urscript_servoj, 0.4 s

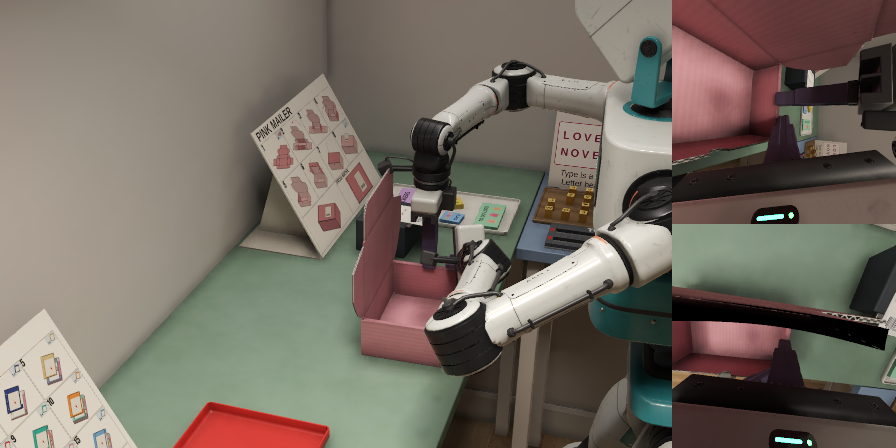R joints 86 32 -91 104 -95 91 -107, 432 -126 85, 0 -6 -100, -3 -100 6, 0. L joints 65 32 -98 121 16 -32 142, 387 -117 94, 33 -82 -47, 18 -43 88, 0. Torso joints 352. Base. Camera 155 1489 969, 25 -86 -44, -96 -27 -1
servoj([1.4979, 0.5608, -1.5900, 1.8133, -1.6587, 1.5888, -1.8618]) # right
rq_move(255) # right
servoj([1.1349, 0.5670, -1.7108, 2.1192, 0.2877, -0.5499, 2.4713]) # left
rq_move(255) # left
set_torso([0.352])
set_base([0.000, 0.000, 0.0000])

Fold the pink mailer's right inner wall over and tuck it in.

servoj([1.5358, 0.5788, -1.5920, 1.8291, -1.6214, 1.5904, -1.8565]) # right
rq_move(233) # right
servoj([1.1533, 0.5825, -1.6988, 2.1616, 0.3046, -0.5832, 2.4762]) # left
set_base([0.000, 0.000, -0.0002])
